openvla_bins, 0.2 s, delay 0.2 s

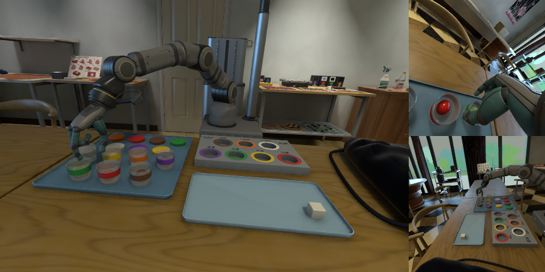R -273 39 467, -5 93 36, -59 26 -77, 25, tips 13 13 104, 13 65 105, 5 37 62. Base. Camera 299, 4 -93 -36

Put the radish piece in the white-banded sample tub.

165 132 122 129 119 123 47 128 131 128 128 127 128 128 128 128 128 128 128
